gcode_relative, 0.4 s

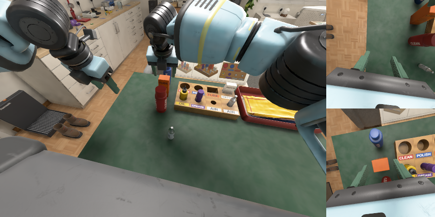R 609 98 132, 34 1 -94, 6 -100 1, 71. L 445 269 159, 26 -4 -97, -14 -99 0, 60. Base. Head 12 52. Camera 196 16 418, 60 13 -79, 21 -98 0

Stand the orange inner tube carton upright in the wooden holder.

T1 G91 G1 X0.5 Y0.3 Z-2.2 A0.0 B0.0 C-0.2 S70.7
